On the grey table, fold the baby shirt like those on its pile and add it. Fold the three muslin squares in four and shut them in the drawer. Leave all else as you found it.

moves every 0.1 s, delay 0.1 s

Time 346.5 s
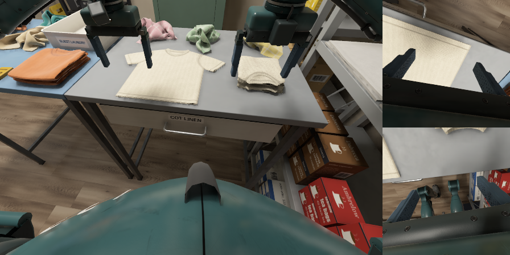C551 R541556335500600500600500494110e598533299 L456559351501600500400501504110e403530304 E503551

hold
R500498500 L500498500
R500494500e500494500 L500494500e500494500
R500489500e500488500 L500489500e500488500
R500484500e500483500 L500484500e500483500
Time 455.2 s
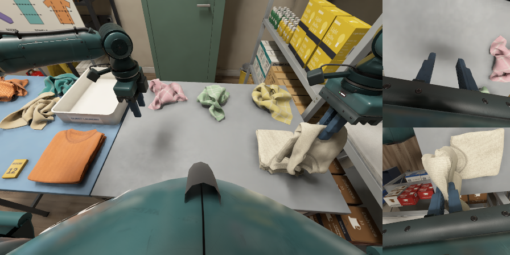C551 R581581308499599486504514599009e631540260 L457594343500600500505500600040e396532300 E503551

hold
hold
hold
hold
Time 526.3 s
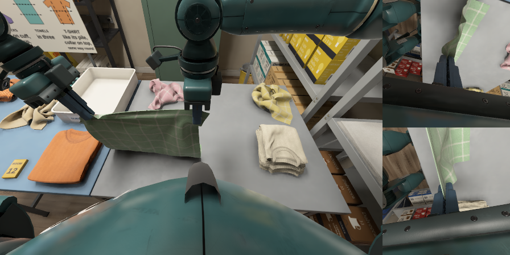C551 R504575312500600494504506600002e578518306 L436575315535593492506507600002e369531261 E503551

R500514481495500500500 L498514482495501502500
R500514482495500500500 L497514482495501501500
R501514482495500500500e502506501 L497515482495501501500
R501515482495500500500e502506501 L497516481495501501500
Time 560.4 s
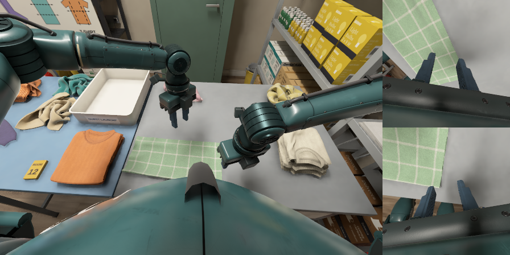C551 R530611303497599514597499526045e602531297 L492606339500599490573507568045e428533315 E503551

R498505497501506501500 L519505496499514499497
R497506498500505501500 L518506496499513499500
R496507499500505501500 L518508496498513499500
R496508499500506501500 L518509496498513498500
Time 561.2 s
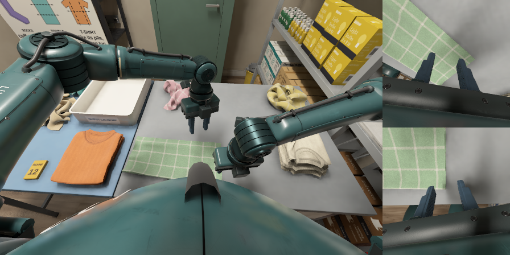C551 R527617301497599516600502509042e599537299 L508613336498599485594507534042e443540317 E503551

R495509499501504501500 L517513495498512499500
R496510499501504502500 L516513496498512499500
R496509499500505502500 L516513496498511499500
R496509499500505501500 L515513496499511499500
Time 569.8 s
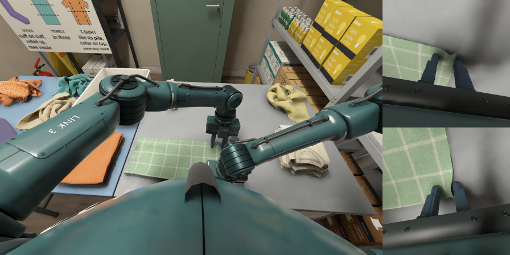C551 R523634300496598518600506493026e594550302 L525633332494598480600505492026e465555312 E503551

hold
R499504501500500500494 L500504499499500500495
hold
hold
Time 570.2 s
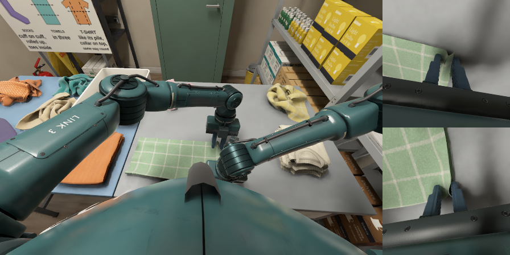C551 R523634300496598518600506493019e593551302 L525633332493598480600505492021e465556312 E503551

L501504499500500499500
R501504500500500500495 L501504499500500499494
hold
L500505500
hold
R502504500499500500495 L500505500500500500495
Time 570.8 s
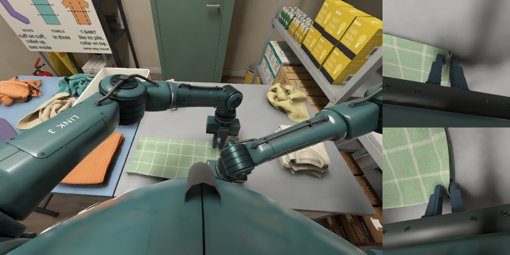C551 R523634300495598518600506493015e594551302 L525633332494598480600505492015e465556312 E503551

hold
hold
hold
R502504500500500499497 L501505500499500499497
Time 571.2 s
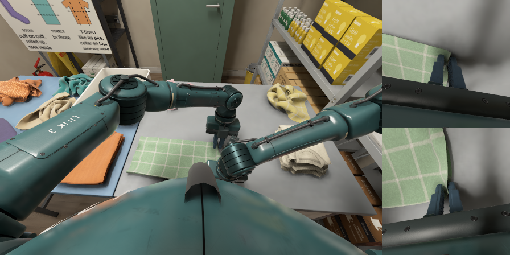C551 R523634300494598518600507493010e594551301 L525633332493598480600505492011e465555312 E503551

R502504500500500499497 L501505500499500499497
hold
hold
R502505500499501499495
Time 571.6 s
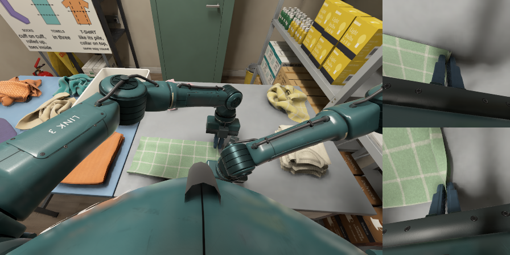C551 R523634301495598518600507493003e594551302 L525633332494598479600505492007e465556312 E503551

hold
hold
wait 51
R504503500 L502504499
R506502500 L504503499e503498499
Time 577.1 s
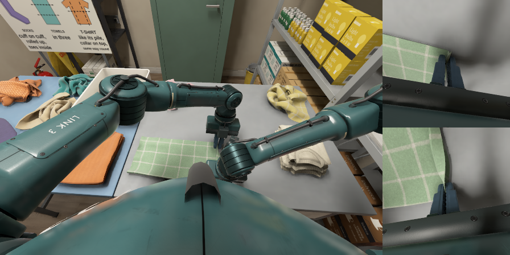C551 R523634300495598518600506493003e594551301 L525633332494598480600505492007e465556312 E503551

R507500500 L506501499
R506498499 L506499499
R505496499e503494499 L505497499500500500495
R503494500e503492500 L503494500
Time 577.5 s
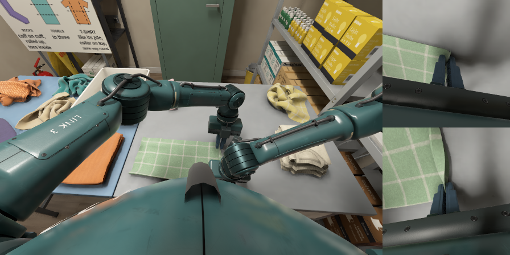C551 R525633300496598518600506493003e596549300 L528632331494598479600505492005e467554311 E503551

R500492500 L500492501
R497489501 L497490501
R493487501 L494488501
R491485501 L491485501
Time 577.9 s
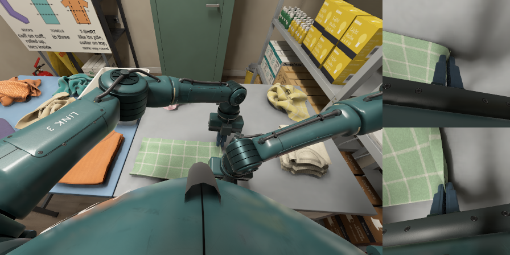C551 R524628300495598518600506492003e595546301 L526628332494598480600504492005e465552312 E503551

R489483501 L488483501
R487483501 L486483501
R485483501 L485483501
R484483502 L484483501e482486505
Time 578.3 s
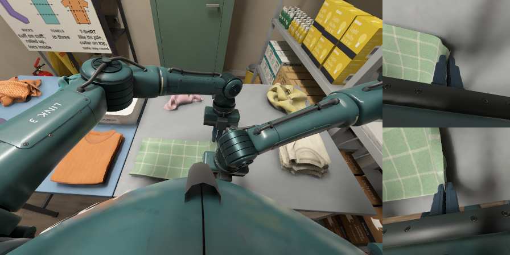C551 R519620301495598518600506492003e591542304 L521620332494598480600504492005e457547315 E503551

R482483502e482489508 L482483502e480484504
R480483502500499499500e478487510 L480483502499500499500
R476482502 L476481502499500497500
R473481503500500498500 L473481503500500496500
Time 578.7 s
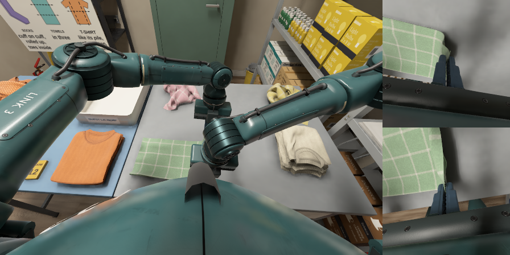C551 R510613301496598518600505493003e582538307 L512613333496598479600502492005e447541316 E503551

R471482503500501498500 L471482503500499495500
R469484502500501498500 L469484503499499494500
R470488502500500498500 L470488502499499494500e460494496
R470492503500500498500 L471493502499500494500e463496494
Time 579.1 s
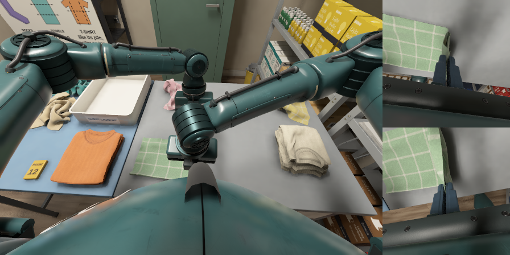C551 R495606303500598517600501492003e568536310 L498606334506598479599493493005e429539315 E503551

R472498503500500498500 L472498503499500494500e465501492
R472504502500500498500 L473503503499499493500e466505490
R472507503500500498500 L473507503499499493500e468506489
R472509503500500497500 L472510502499499492500
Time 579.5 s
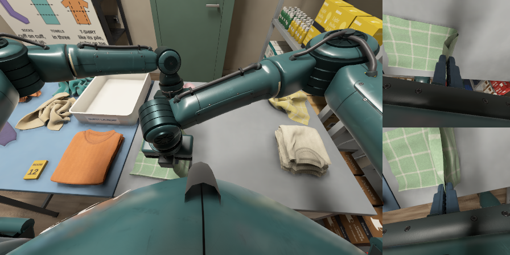C551 R484606304503598517600498492003e554536311 L487606335514597478599484494005e415539311 E503551

R473512502 L473513502500499492500
R473514502500500498500 L474514502500499492500
R476515503501500498500 L476515502499499492500
R477515502 L478515502499499492500
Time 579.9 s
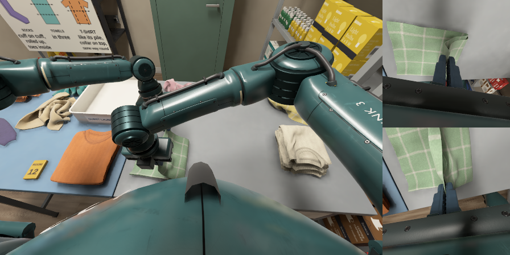C551 R473612305507598517600494492003e541541309 L476612336526594478596472496004e402544305 E503551

R478515502500500499500e475509493 L479516502500499493500
R480517502e478508493 L480517502500499493500
R481520502 L480520502500499493500
R481522502 L481522502499500493500
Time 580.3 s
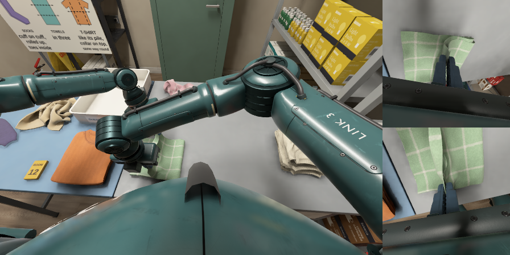C551 R464620306508598517599493492003e531545306 L467620337536591478593462497004e395550299 E503551

R482521502e483521491 L483521502500500493500
R483519501500500499500e486531489 L485520501500499494500e493510491
R486516501e492542487 L487517501500499495500e496506494
R489513501e497547484 L489513501500499497500e497506495
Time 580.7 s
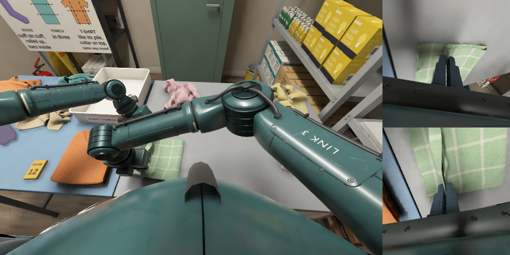C551 R457628306509598516599492492003e525558301 L460628338544587478589454497004e392554295 E503551

R495508501e500532488 L494508501500500498500e498505497
R499503500 L498503500500500499500
hold
hold
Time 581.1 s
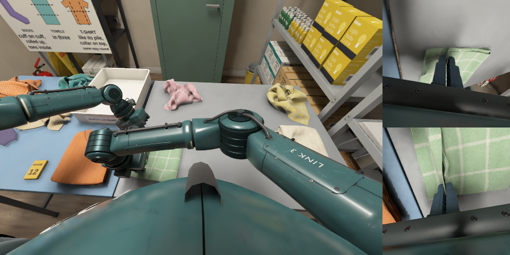C551 R456630306509598517599492492003e525566298 L458631338546586478588453498004e391555294 E503551

R500501500500501500515 L500500500500500500514
R500501500500501500504 L500500500500500500503
R500500500500500500504
L500499500500500500491
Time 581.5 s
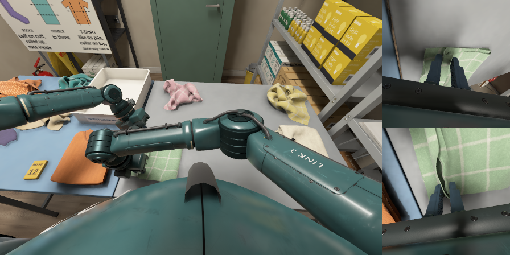C551 R456631306509598517599492491009e525566298 L458631338546586478588453498009e391555294 E503551

hold
hold
R500500500500500500505 L500500500500500500506
hold
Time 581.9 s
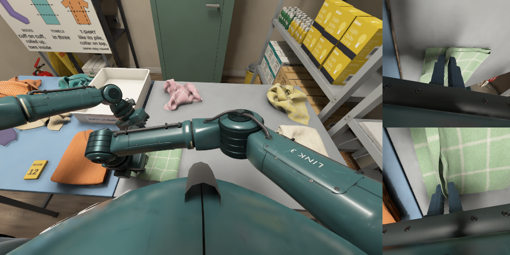C551 R456630306509598517599492492014e525566298 L458630338546586478588453498014e391555294 E503551

R500500500500500500504 L500499500500500500504
hold
R499499500
R497499500500500502500 L497499500500500501500
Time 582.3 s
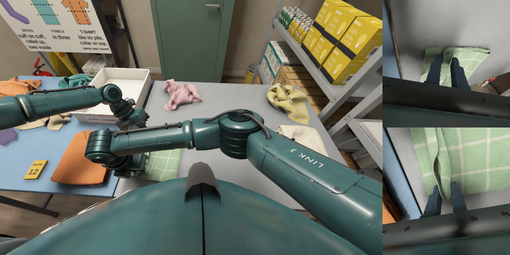C551 R455630306509598517599492492018e525566298 L458630338546586478588453498018e391555294 E503551

R494499500500500503500 L494499500
R492499501500500505500 L491498500500501502500
R489498501501499506505 L489498500500501503505
R488498500501499507500 L488498501500500504500
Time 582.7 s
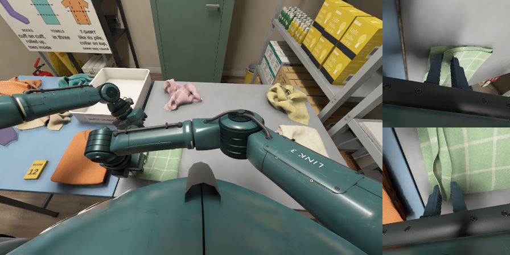C551 R452630307503598518600499492019e525567298 L455629338543588478589455497020e390554293 E503551

R488498499500499508500 L487498500500500505500
R490497501500499508497 L488497501500501505500
R491497501500499508490 L489497501500501505500
R494496500500499506500 L491496501501500505500
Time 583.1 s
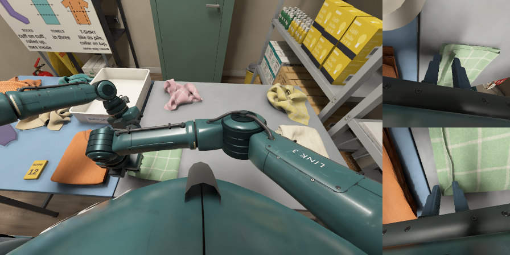C551 R448629307491598518599510494014e527568299 L450628338537590478592462497023e389552293 E503551

R497495500500499505513 L494495501501499506504
R500491500500497503500 L496491502500497507500
R504488500500496501511 L497487502501495508503
R506484500500496500500 L497484503501493508500
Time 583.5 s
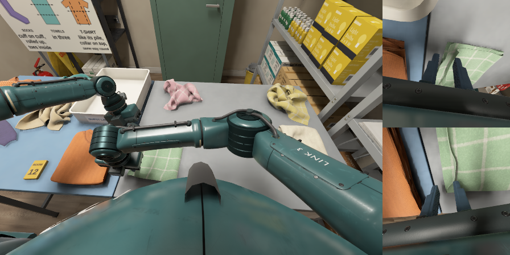C551 R448625307486597517599515497030e530567300 L448624339528594480596471500030e388549293 E503551

R507481499499496501504 L497482503501492509504e501484504
R509480500499496501500e511490508 L498481504501492510500
R510481500500495500500 L499481504501493510500
R512483500500494500500 L499484505502492508500
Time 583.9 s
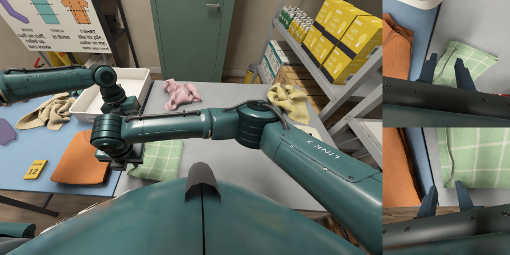C551 R452616306483597516599516505034e535563303 L446616340516598485598486513034e389542295 E503551

R515485500500493500500 L500487506503491505500
R522486501500491500500 L501489508503489503500
R528487501501488500506 L503489510504488502505
R535488501501486500500 L504489512505488502500
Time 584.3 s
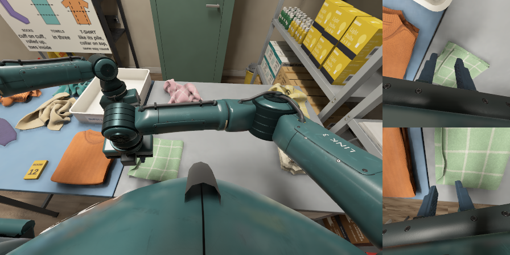C551 R460610307481597514597516517036e545561307 L447611344513599492596490526035e390540295 E503551

R541487502501485500500 L505490513505488502500
R547487502501484500497e550490504 L505491515504487502500
R551488502501483500500e553489500 L506491516505487502500
R553488502501482500500e557489495 L506491517505487502500
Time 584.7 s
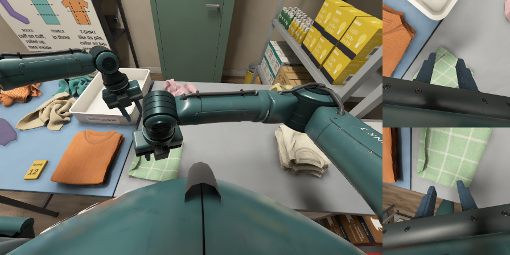C551 R480605308478597511590516540037e566557308 L449607350511599501590490543039e392538297 E503551

R554488502501481500500 L506491517505487502500
R554489502501481500500 L507492517504488502503
R554490502501482499500 L507492517504488502500
R553491502501482499500 L506493516504489502500
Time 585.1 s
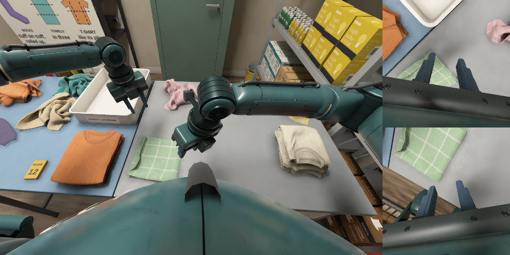C551 R503599308475597507576515564037e591553302 L452603357507599509580489559042e396536300 E503551

R550492502501483500505 L505494515505490502497
R545492502501485500500 L506494514504490501500
R540493502501487500500 L505494512503491501500
R533494502501489500500 L504496510503493501500
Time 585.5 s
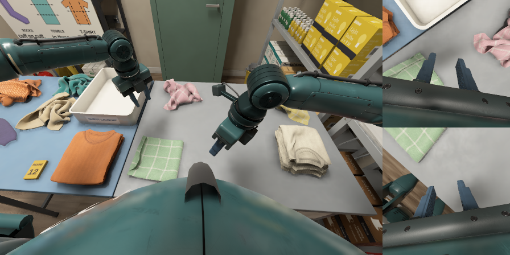C551 R523596309473596503559514580042e610550290 L454600363503599515571487569039e399535303 E503551

R527495501500491499500 L503497508503494501500
R515497501500495499500 L502498505
L500499502
R500500500500500500503
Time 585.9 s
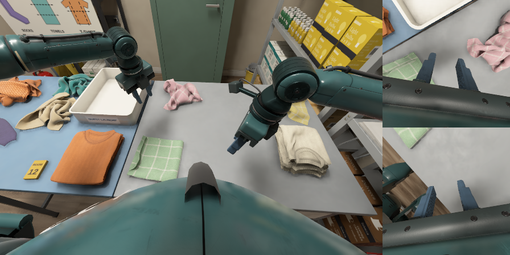C551 R530594310474596501552513584042e615549285 L455600365501598518567486573039e401534304 E503551

hold
R500500500500500500495
hold
hold
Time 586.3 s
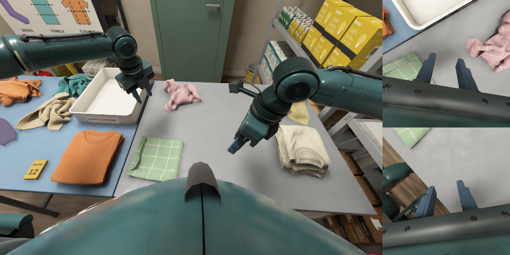C551 R530594310474597501552513584040e615549285 L455600365501598518567486572039e401534304 E503551

L502505504500500501500
L504510508501500502500
L506514511501500502500
L507515513501500503500
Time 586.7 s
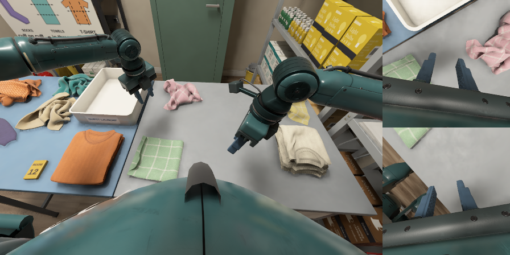C551 R530594310474597501552513584040e615549285 L456603368499598518568487572039e404536306 E503551

L508517515502501503500
L509518516502501503503e520507510
L508519517502500503500e522507510
Re500495501 L509519518502500503496e524509508
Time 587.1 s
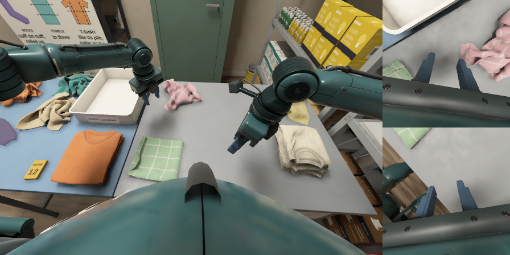C551 R530594310474597501552513584040e615549285 L460612376494598521569489572042e413539311 E503551

L509521518503501503500
L509520517503501503500
L509519516502500504500
L509518516502500503500
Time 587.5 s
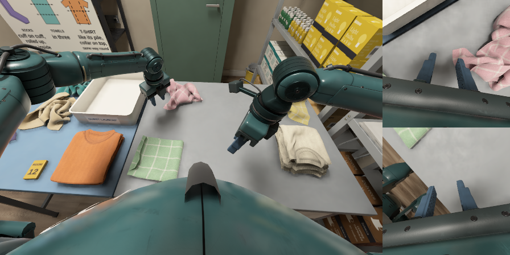C551 R530594310474597501552513584040e615547285 L464619383490597523570490571038e424545314 E503551

R500500500 L508517515502501503500
L506515514502500503503
L505512512502500502500
L504510509502500501495
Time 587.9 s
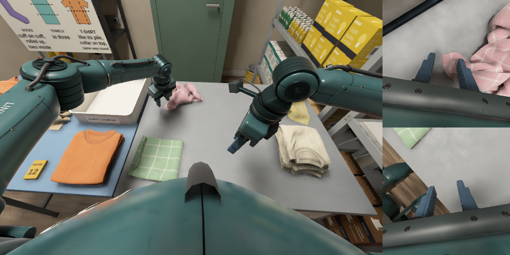C551 R530594310474597501552513584040e615547285 L467626388486596525570491570041e434550315 E503551

L503505505
hold
L500500500
hold
hold
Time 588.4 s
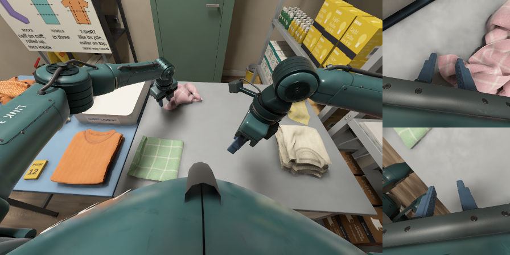C551 R530594310474596501552513584040e615547285 L467627390486595527570491570036e436552315 E503551

hold
L501503500
L501505499
L502508499
L502508499
